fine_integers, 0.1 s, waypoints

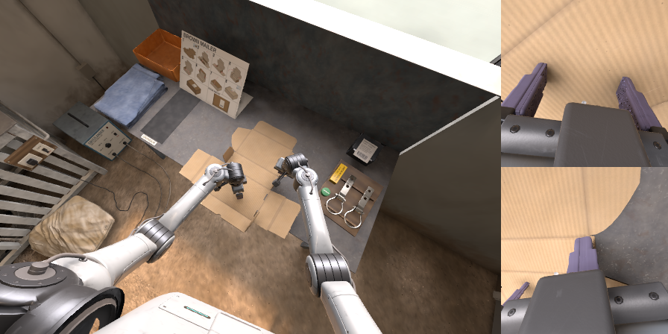R 556 -13 872, 18 16 -97, -14 -97 -19, 0. L 423 162 815, 0 0 -100, -83 -56 0, 92. Base. Camera 212 19 1729, 34 12 -93, 34 -94 0
55601,-1267,87185,-29428,2329,-2447,0,42324,16246,81512,27785,-14659,-54,9206,0,0,0

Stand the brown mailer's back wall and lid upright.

55708,-1141,87306,-29472,2249,-2544,27,42455,16259,81401,27837,-14625,-1,9220,-6,3,0
